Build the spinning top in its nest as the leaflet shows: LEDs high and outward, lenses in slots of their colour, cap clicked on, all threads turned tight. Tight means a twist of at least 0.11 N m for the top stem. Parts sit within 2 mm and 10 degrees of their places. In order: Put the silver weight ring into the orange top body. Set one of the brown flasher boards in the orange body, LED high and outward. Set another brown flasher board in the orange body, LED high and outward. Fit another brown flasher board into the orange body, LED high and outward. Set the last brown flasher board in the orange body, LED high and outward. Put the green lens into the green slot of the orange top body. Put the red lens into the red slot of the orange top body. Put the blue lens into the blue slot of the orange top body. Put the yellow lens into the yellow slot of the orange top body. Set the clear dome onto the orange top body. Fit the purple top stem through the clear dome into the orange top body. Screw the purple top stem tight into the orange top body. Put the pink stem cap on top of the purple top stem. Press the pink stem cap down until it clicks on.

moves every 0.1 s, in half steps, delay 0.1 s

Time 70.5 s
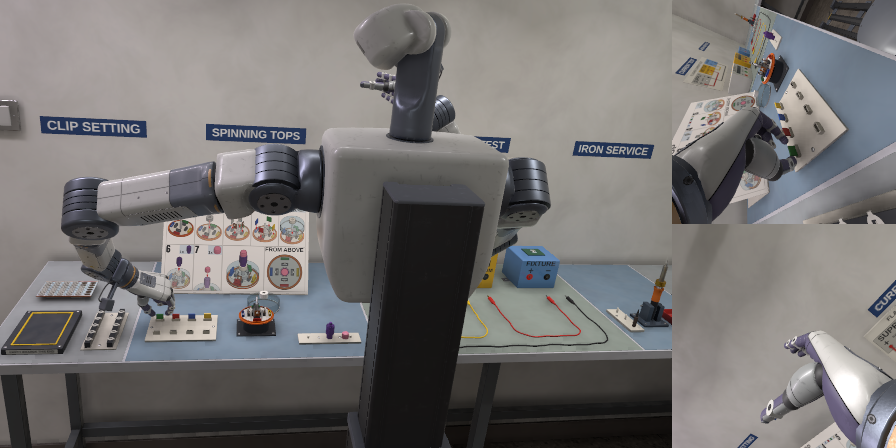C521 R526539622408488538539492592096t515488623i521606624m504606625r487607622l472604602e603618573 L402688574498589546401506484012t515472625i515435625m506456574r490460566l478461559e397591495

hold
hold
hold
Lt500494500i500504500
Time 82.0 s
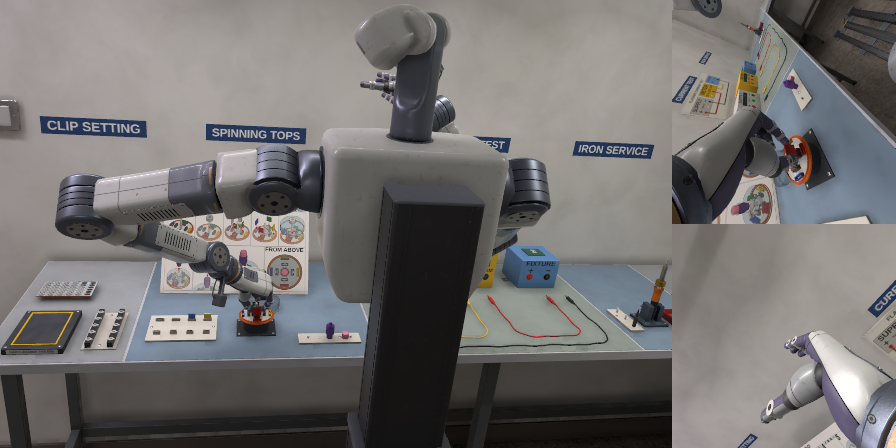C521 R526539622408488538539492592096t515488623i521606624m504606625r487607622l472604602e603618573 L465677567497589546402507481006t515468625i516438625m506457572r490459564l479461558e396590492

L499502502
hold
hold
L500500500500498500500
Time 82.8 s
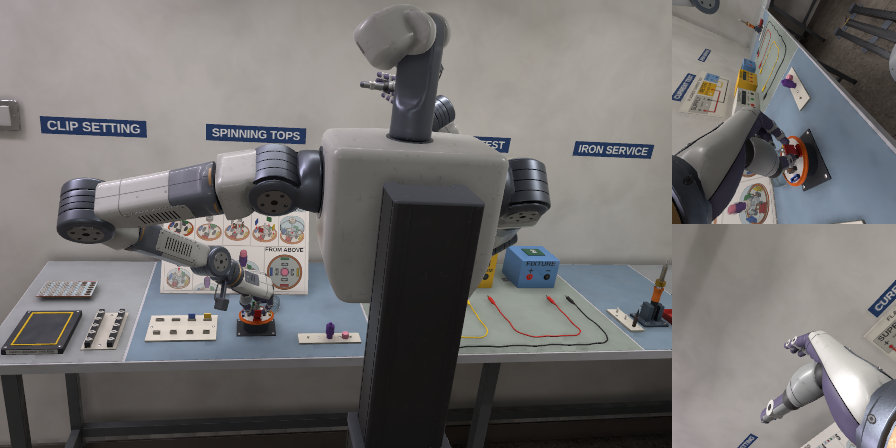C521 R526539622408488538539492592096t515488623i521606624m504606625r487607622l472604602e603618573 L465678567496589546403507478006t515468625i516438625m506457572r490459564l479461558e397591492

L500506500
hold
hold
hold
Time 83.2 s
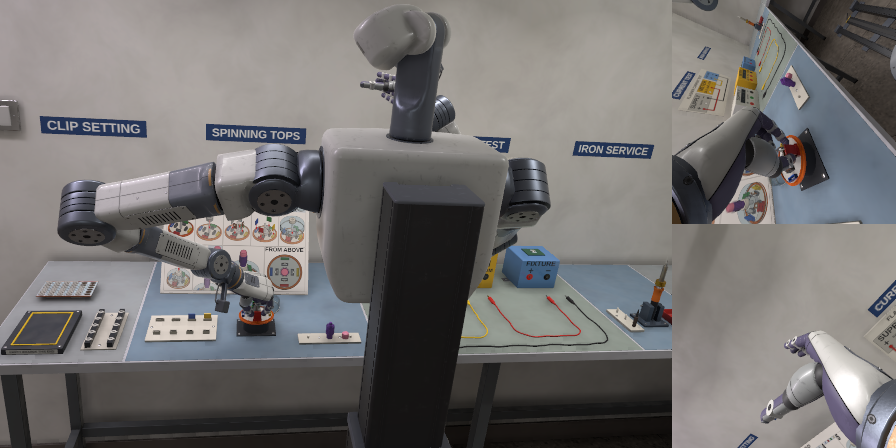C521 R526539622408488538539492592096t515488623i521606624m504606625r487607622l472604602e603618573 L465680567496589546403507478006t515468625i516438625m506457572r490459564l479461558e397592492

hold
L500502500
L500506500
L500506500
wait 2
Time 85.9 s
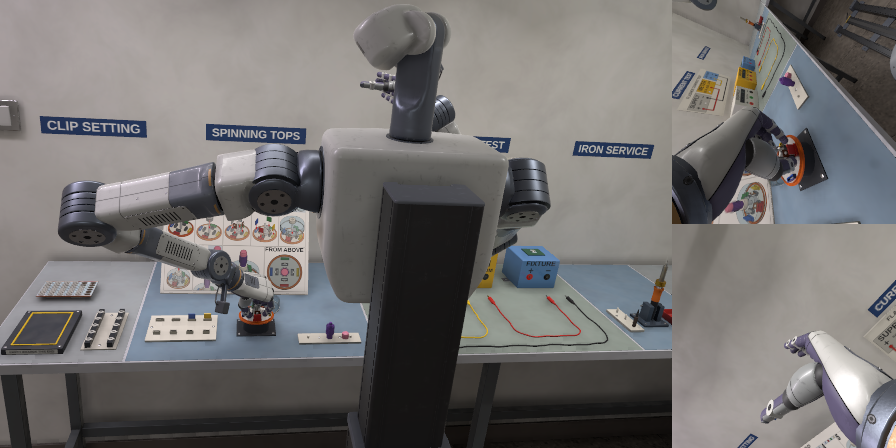C521 R526539622408488538539492592096t515488623i521606624m504606625r487607622l472604602e603618573 L464679567496589546403507478013t515473625i515434626m506457573r490459566l478461559e397592492

L443476514r500501500
L429486517500502500500e497482479
L420498518500504500500
L413506517500506500500
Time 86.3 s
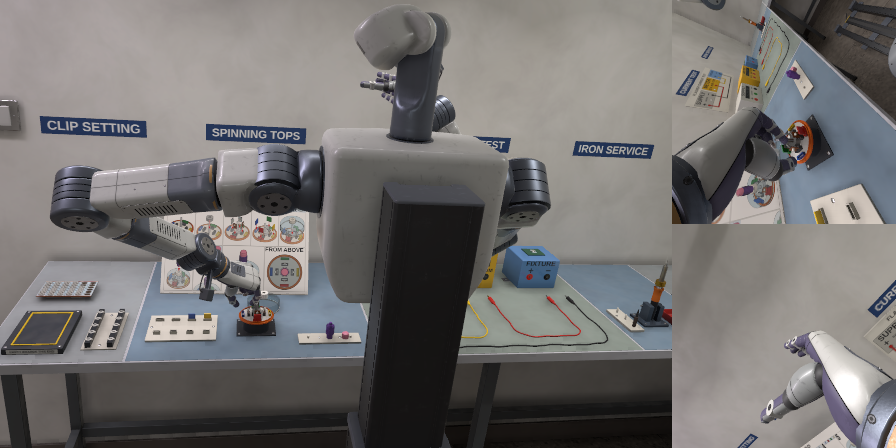C521 R526539622408488538539492592096t515488623i521606624m504606625r487607622l472604602e603618573 L454674570496589546403506479013t515473625i515434626m507457574r490460566l478461559e395585489

L401512525500506500500
L388524527500506500500
L393540525
L411552520502504501500
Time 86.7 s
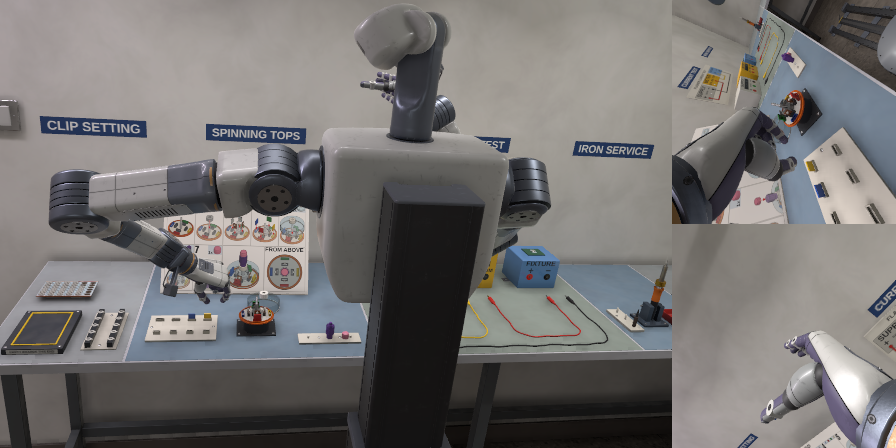C521 R527539622408488538539492592096t515488623i521606624m504606625r487607622l472604602e603618573 L434677574498589545402507483013t515473625i515434626m507457574r490460566l478461559e396586487

L448550510
L479538506
L497522500
hold
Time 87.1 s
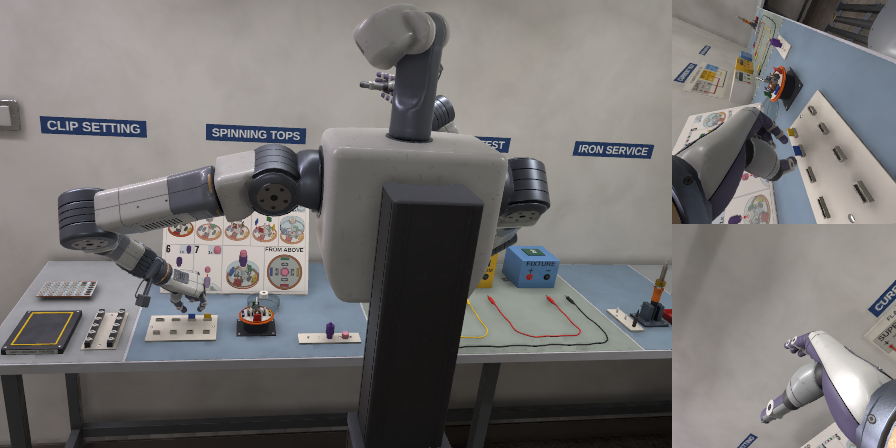C521 R526539622408489538539492592096t515488623i521606624m504606625r487607622l472604602e603618573 L421686577499589546401507485013t515473625i515434626m507457574r490460566l478461559e398595490

hold
hold
L499506502
L499512502
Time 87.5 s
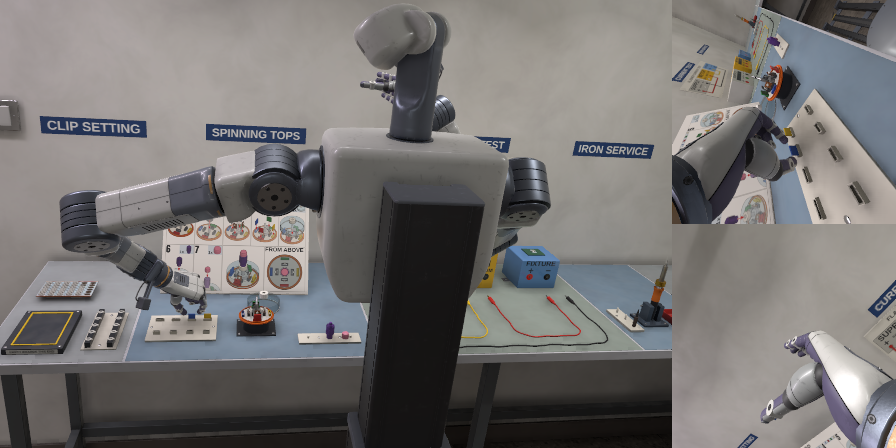C521 R526539622408488538539492592096t515488623i521606624m504606625r487607622l472604602e603618573 L421687577498589546401506484013t515473625i515434626m507457574r490460566l478461559e398595490

L500514500
L500512500
L500508500
hold
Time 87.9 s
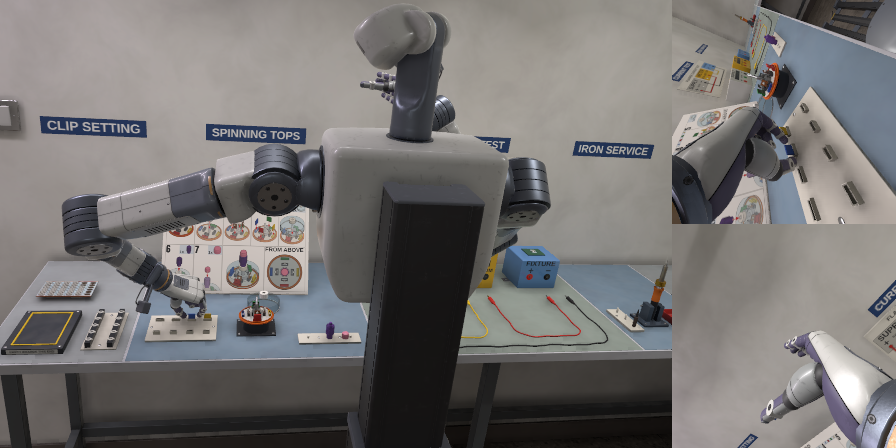C521 R526539622408488538539492592096t515488623i521606624m504606625r487607622l472604602e603618573 L421690577498589546401506484013t515473625i515434626m507457574r490460566l478461559e399597490

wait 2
Lt500494500i501506500
hold
Lt500494500i501506500
Lt500499499i500502499
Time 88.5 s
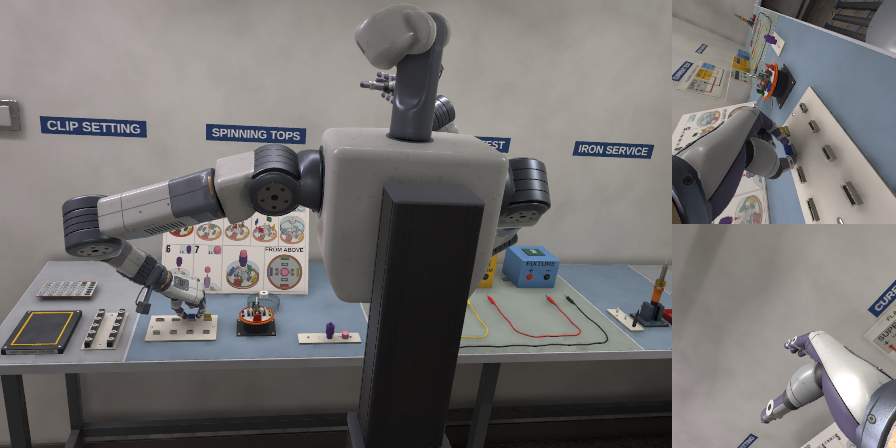C521 R526539622408488538539492592096t515488623i521606624m504606625r487607622l472604602e603618573 L421690577498589546401506484007t515469625i516438626m507457574r490460566l478461559e399598490

Lt500498499i500503499m500500499r500500499
Lm500500498l500500499
Lr500499498
Lm500500498l501500498
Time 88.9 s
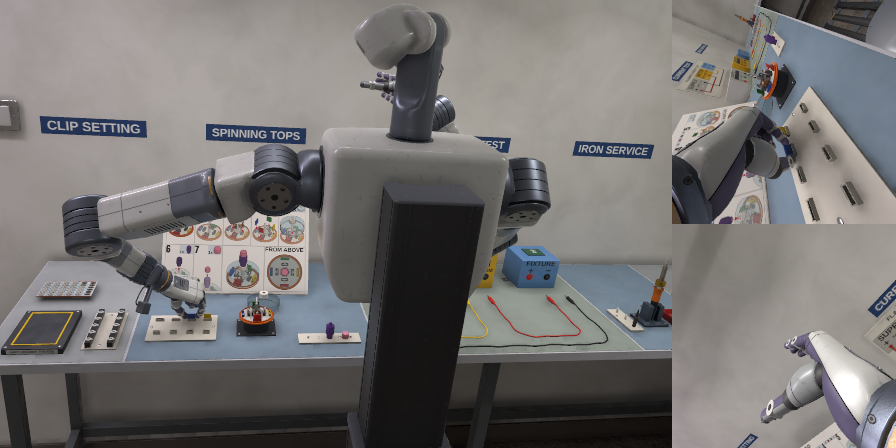C521 R526539622408488538539492592096t515488623i521606624m504606625r487607622l472604602e603618573 L421690577498589546401506484006t515469624i516438626m507457573r490460565l478461559e399598490

hold
hold
hold
Le502508494
Le506518487
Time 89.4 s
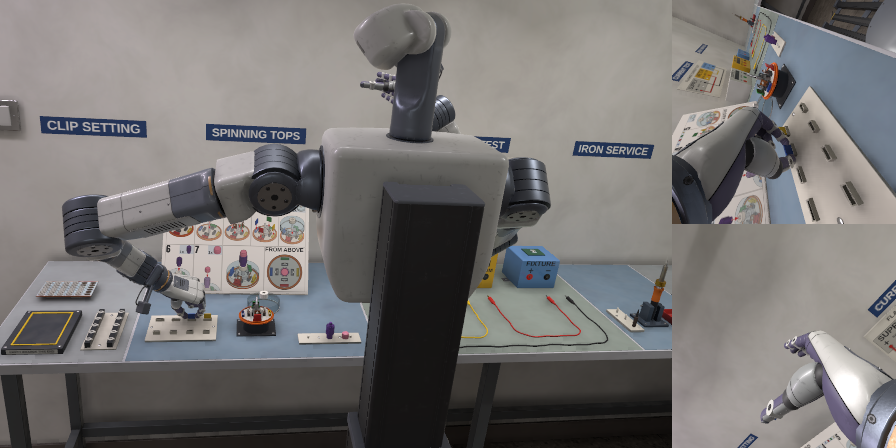C521 R526539622408488538539492592096t515488623i521606624m504606625r487607622l472604602e603618573 L421690577498589546401506484006t515469624i516438626m507456571r490459564l479461557e399598490

Le510526482
Le512528481
L500500500e514532481
Le516534479
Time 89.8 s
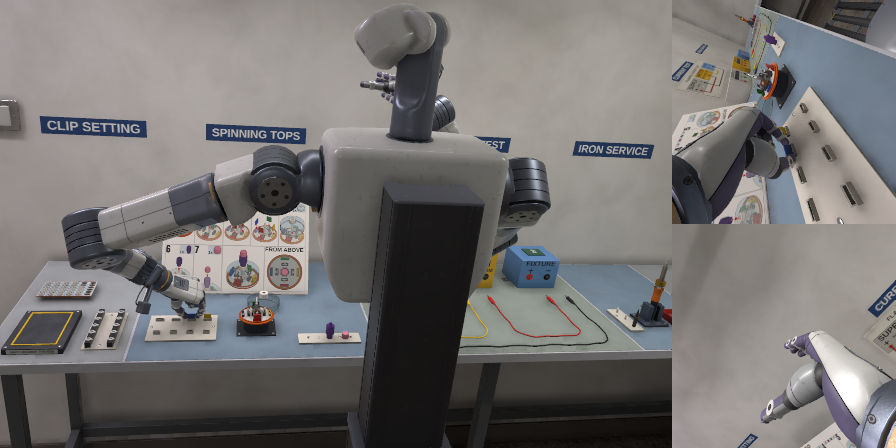C521 R526539622408488538539492592096t515488623i521606624m504606625r487607622l472604602e603618573 L421690577498589546401506484006t515469624i516438626m507456571r490459564l479461557e401602487

Le518536479
Le523540480
Le524542481
Le529546483
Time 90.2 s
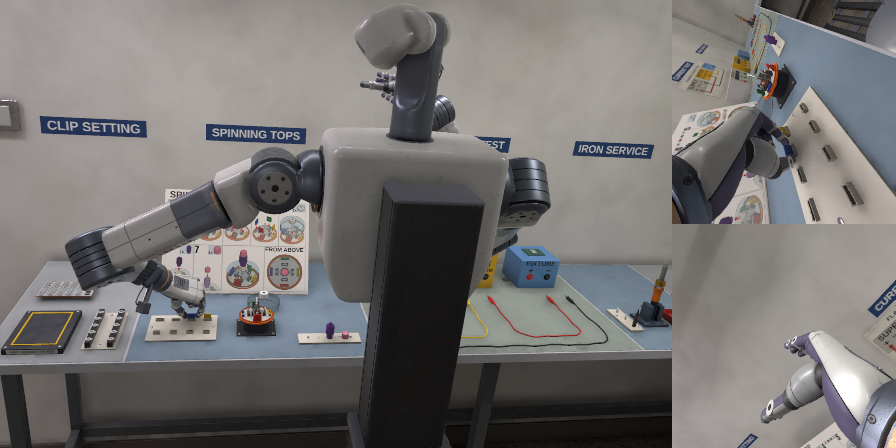C521 R526539622408488538539492592096t515488623i521606624m504606625r487607622l472604602e603618573 L421690577498589546401506484006t515469624i516439626m507456571r490459564l479461557e404610483

Le532548485
L500492500e525534487
L500480500e506508490
L510462501499488502500
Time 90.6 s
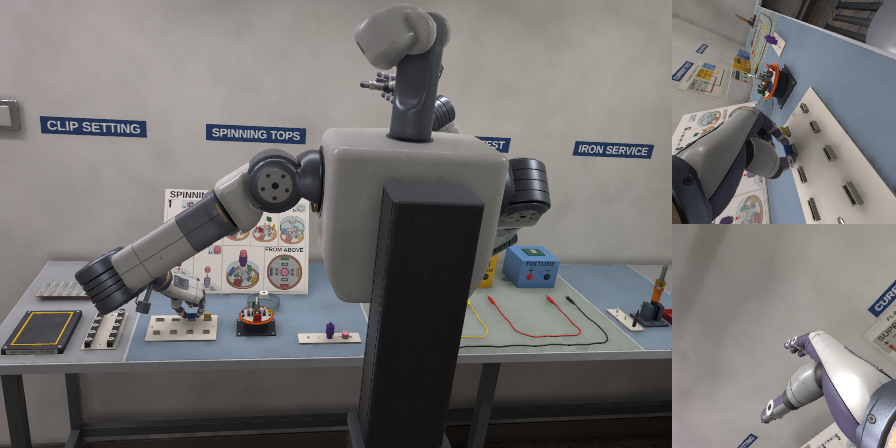C521 R526539622408488538539492592096t515488623i521606624m504606625r487607622l472604602e603618573 L421689577498589546401506484006t515469624i516439626m507456571r490459564l479461557e410619480

L528446498499468502500
L541448496500458500500
L541462496501458498500
L534480498500458500500
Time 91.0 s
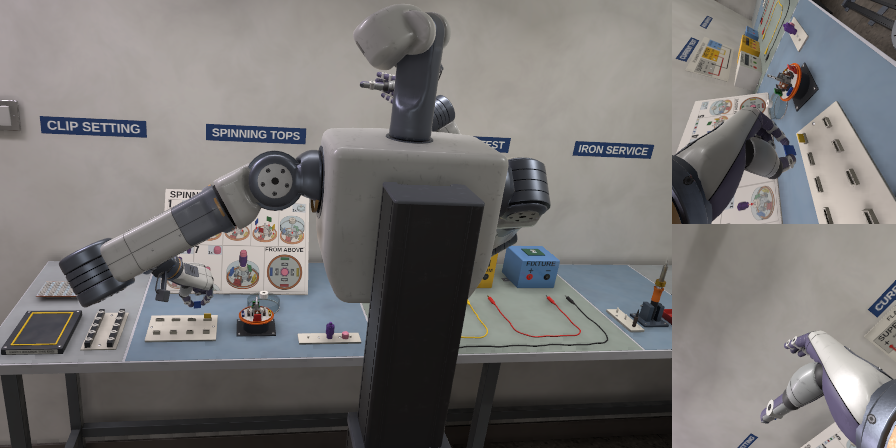C521 R526539622408488538539492592096t515488623i521606624m504606625r487607622l472604602e603618573 L427679576486589544409505460006t515469624i516439626m507456571r490459564l479461557e406609472

L530486500500460500500e480458496
L533486499501462498500
L535486499501460498500
L538488499501452498500
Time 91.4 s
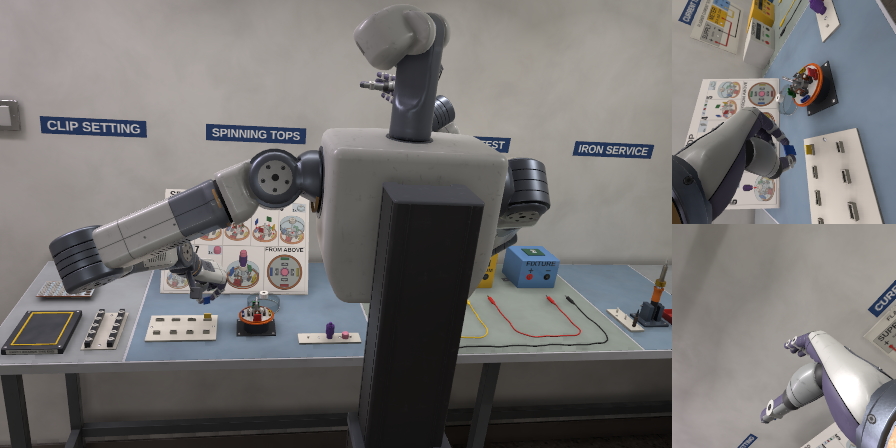C521 R526539622408489538539492592096t515488623i521606624m504606625r487607622l472604602e603618573 L432676576476589539421505440006t515469624i516439626m507456571r490459564l479461557e404605471

L538490499500444500500
L537490500499442502500
L540490503499436502500
L548494503499428502500
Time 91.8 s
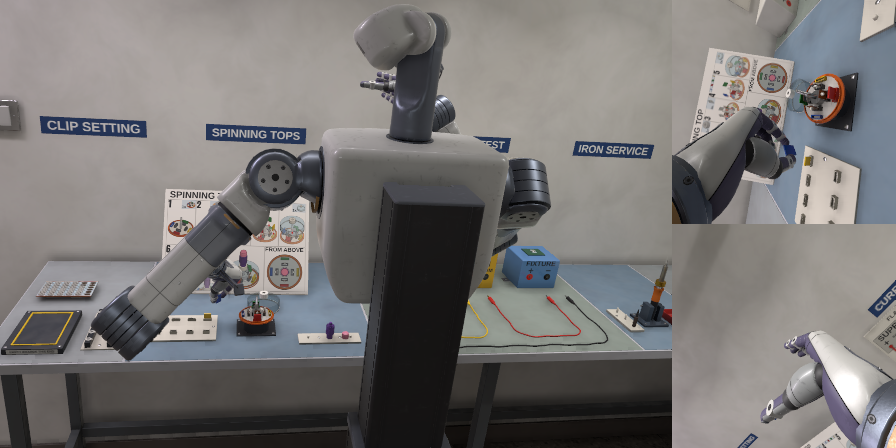C521 R526539622408488538539492592096t515488623i521606624m504606625r487607622l472604602e603618573 L440674575464589527449506414006t515469624i516439626m507456571r490459564l479461557e424629463

L554496502499422502500
L558502501499420502500e674574547
L560510502499424502500e620544555
L544520501499448502500e545518542
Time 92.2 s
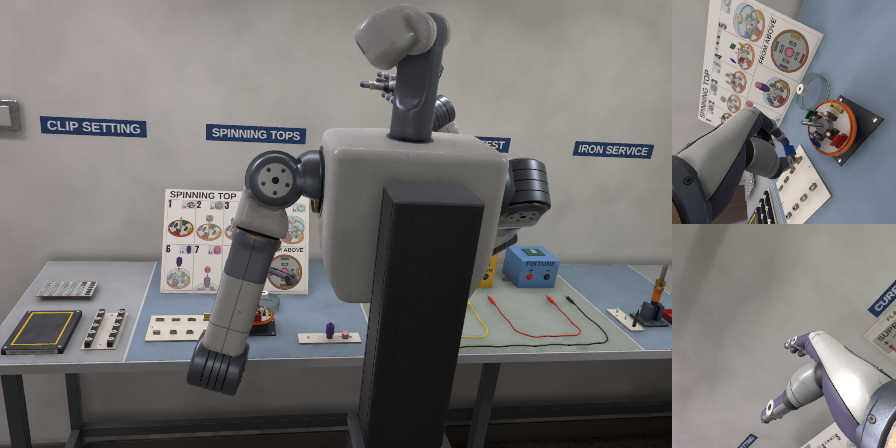C521 R527539622408488538539492592096t515488623i521606624m504606625r487607622l472604602e603618573 L451674575456589504502505400006t515469624i516439626m507456571r490459564l479461557e460650468

L523528501499476502500e496504523
L506522500499492502500e485498505
Le493498502
hold
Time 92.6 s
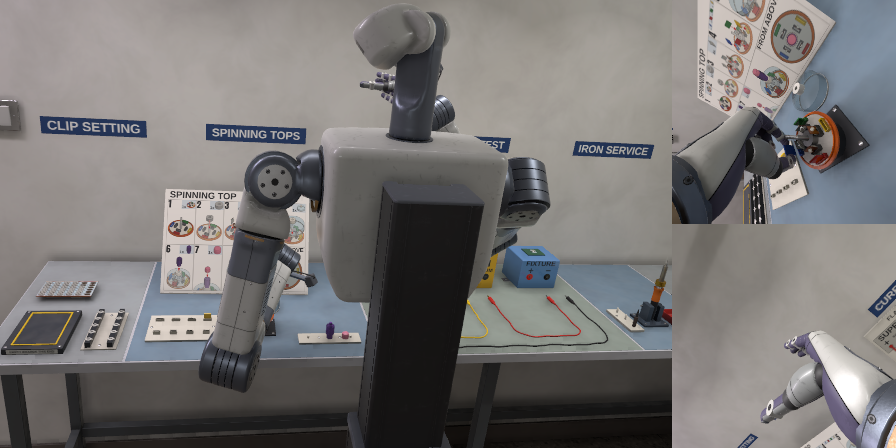C521 R526539622408489538539492592096t515488623i521606624m504606625r487607622l472604602e603618573 L455678574455589495520505402006t515469624i516439626m507456571r490459564l479461557e464652473

hold
hold
hold
hold
